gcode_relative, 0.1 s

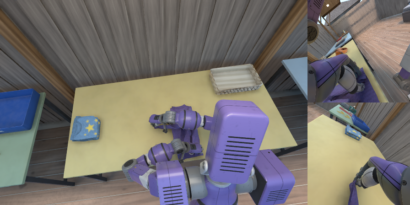R 469 222 846, 0 0 -100, 50 87 0, 0, tips 14 47 124, 22 54 126, 4 45 124, -12 47 122. L 254 -24 805, 0 -14 -99, -1 99 -14, 25, tips 15 -27 124, 21 -67 125, 4 -67 125, -12 -68 122. Base. Camera 37 216 1943, 49 0 -87, -11 -99 -6

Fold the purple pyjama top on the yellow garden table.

T2 G91 G1 X-0.8 Y-0.6 Z5.0 A0.0 B0.0 C0.0 S24.9
